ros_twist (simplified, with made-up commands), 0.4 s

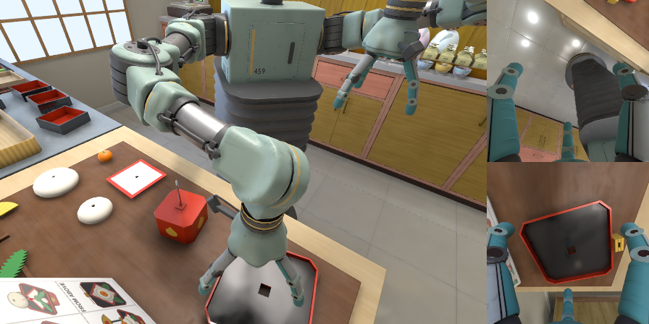R 620 -180 89, -1 0 -100, -21 98 0, 142, tips 0 -91 141, 78 45 142, -78 45 142. L 404 116 310, 0 0 -100, 20 -98 0, 142, tips 0 82 147, 71 -41 147, -71 -41 147. Base. Camera 823 -264 515, -75 20 -63, 22 98 5

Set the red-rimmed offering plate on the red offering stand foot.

right_twist: {linear: {x: 0.020, y: 0.018, z: -0.013}, angular: {x: 0.00, y: 0.00, z: 0.00}}
right_gripper: {position: 0.142}
right_thumb: {thumb_x: 0.000, thumb_y: 0.000, thumb_z: 0.000}
right_index: {index_x: 0.000, index_y: 0.000, index_z: 0.000}
right_middle: {middle_x: 0.000, middle_y: 0.000, middle_z: 0.000}
left_twist: {linear: {x: -0.001, y: 0.000, z: 0.000}, angular: {x: 0.00, y: 0.00, z: 0.00}}
left_gripper: {position: 0.142}
left_thumb: {thumb_x: 0.000, thumb_y: 0.000, thumb_z: 0.000}
left_index: {index_x: 0.000, index_y: 0.000, index_z: 0.000}
left_middle: {middle_x: 0.000, middle_y: 0.000, middle_z: 0.000}
cmd_vel: {linear: {x: 0.000, y: 0.000}, angular: {z: 0.000}}
